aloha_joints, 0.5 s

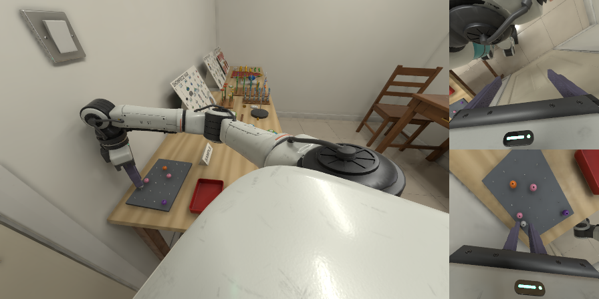R joints 74 32 -67 74 -107 100 154, 559 -224 52, 0 0 -100, -90 44 0, 24. L joints 21 117 29 136 -35 101 -126, 195 285 290, 0 0 -100, 0 100 0, 128. Torso joints 286. Base. Head -60 39. Camera 113 -74 486, 39 -67 -63, -87 -50 0
[0.358, 2.035, 0.506, 2.376, -0.610, 1.764, -2.197, 1.00, 1.297, 0.564, -1.169, 1.298, -1.864, 1.746, 2.684, 0.19, 0.286, 0.000, 0.000, 0.000, -1.045, 0.688]

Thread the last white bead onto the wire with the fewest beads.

[0.358, 2.035, 0.506, 2.376, -0.610, 1.763, -2.198, 1.00, 1.286, 0.559, -1.175, 1.283, -1.871, 1.730, 2.675, 0.19, 0.286, 0.000, 0.000, 0.000, -1.045, 0.688]
